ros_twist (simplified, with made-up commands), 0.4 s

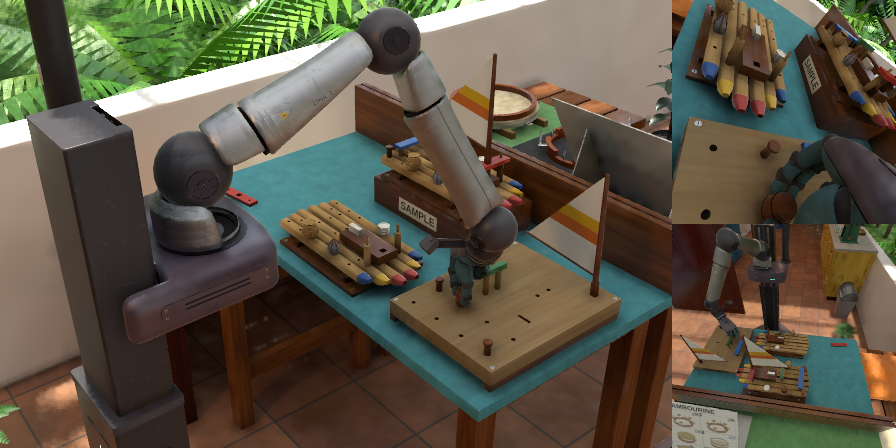R 521 -116 74, 0 0 -100, 51 86 0, 21, tips 15 26 124, 23 61 125, 6 63 125, -10 40 61, -21 40 55. Base. Camera -421 -1022 986, 51 70 -50, 80 -60 -3

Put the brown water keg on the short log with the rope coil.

twist: {linear: {x: 0.016, y: 0.040, z: 0.097}, angular: {x: 0.00, y: 0.00, z: 0.00}}
gripper: {position: 0.006}
thumb: {thumb_x: 0.000, thumb_y: 0.000, thumb_z: 0.000}
index: {index_x: 0.000, index_y: 0.000, index_z: 0.000}
middle: {middle_x: 0.000, middle_y: 0.000, middle_z: 0.000}
ring: {ring_x: 0.000, ring_y: 0.000, ring_z: -0.005}
little: {little_x: -0.001, little_y: 0.000, little_z: -0.003}
cmd_vel: {linear: {x: 0.000, y: 0.000}, angular: {z: 0.000}}
